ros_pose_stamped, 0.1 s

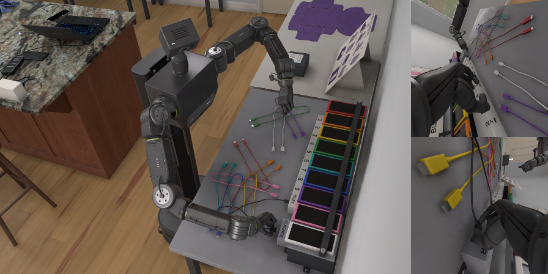R 607 -240 20, 62 24 -74, -35 94 0, 5, tips 15 26 91, 15 50 93, 5 38 52, -9 37 47, -19 35 43. L 409 256 140, 34 7 -94, -20 98 0, 15, tips 14 -20 90, 14 -59 91, 5 -37 62, -8 -34 55, -18 -33 50. Base. Camera 984 -962 1370, -47 52 -71, 81 57 -11
right_pose: {position: {x: 0.6070, y: -0.2404, z: 0.0201}, orientation: {x: -0.168, y: 0.918, z: 0.065, w: 0.352}}
right_gripper: {position: 0.0050}
right_thumb: {thumb_x: 0.0147, thumb_y: 0.0262, thumb_z: 0.0911}
right_index: {index_x: 0.0148, index_y: 0.0500, index_z: 0.0927}
right_middle: {middle_x: 0.0052, middle_y: 0.0377, middle_z: 0.0523}
right_ring: {ring_x: -0.0087, ring_y: 0.0368, ring_z: 0.0467}
right_little: {little_x: -0.0189, little_y: 0.0350, little_z: 0.0426}
left_pose: {position: {x: 0.4090, y: 0.2555, z: 0.1404}, orientation: {x: -0.097, y: 0.980, z: 0.018, w: 0.174}}
left_gripper: {position: 0.0154}
left_thumb: {thumb_x: 0.0142, thumb_y: -0.0198, thumb_z: 0.0901}
left_index: {index_x: 0.0140, index_y: -0.0590, index_z: 0.0914}
left_middle: {middle_x: 0.0055, middle_y: -0.0366, middle_z: 0.0619}
left_ring: {ring_x: -0.0080, ring_y: -0.0336, ring_z: 0.0551}
left_little: {little_x: -0.0180, little_y: -0.0327, little_z: 0.0501}
base: {forward: 0.0000, left: 0.0000, turn_left: 0.000}

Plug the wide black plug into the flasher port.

right_pose: {position: {x: 0.6083, y: -0.2400, z: 0.0203}, orientation: {x: -0.169, y: 0.917, z: 0.063, w: 0.355}}
right_gripper: {position: 0.0000}
right_thumb: {thumb_x: 0.0161, thumb_y: 0.0408, thumb_z: 0.0836}
right_index: {index_x: 0.0182, index_y: 0.0354, index_z: 0.0840}
right_middle: {middle_x: 0.0052, middle_y: 0.0383, middle_z: 0.0516}
right_ring: {ring_x: -0.0087, ring_y: 0.0368, ring_z: 0.0461}
right_little: {little_x: -0.0186, little_y: 0.0349, little_z: 0.0427}
left_pose: {position: {x: 0.4090, y: 0.2555, z: 0.1404}, orientation: {x: -0.097, y: 0.980, z: 0.017, w: 0.173}}
left_gripper: {position: 0.0156}
left_thumb: {thumb_x: 0.0141, thumb_y: -0.0189, thumb_z: 0.0901}
left_index: {index_x: 0.0138, index_y: -0.0590, index_z: 0.0912}
left_middle: {middle_x: 0.0055, middle_y: -0.0364, middle_z: 0.0618}
left_ring: {ring_x: -0.0080, ring_y: -0.0337, ring_z: 0.0549}
left_little: {little_x: -0.0178, little_y: -0.0327, little_z: 0.0501}
